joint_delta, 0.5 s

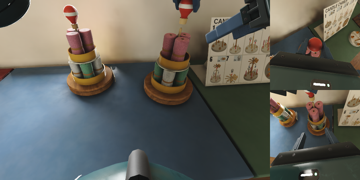R joints 117 64 -68 131 -84 87 52, 386 -188 303, 67 25 -70, 34 -94 -1, 66. L joints 119 1 -84 66 -88 67 32, 547 -142 332, 54 -45 -71, -64 -77 0, 44. Torso joints 260. Base. Head 1 43. Camera 112 2 393, 73 2 -68, 2 -100 0

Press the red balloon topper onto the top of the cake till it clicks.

R500501500500500500500500 L493507493518492491512491 B500500500
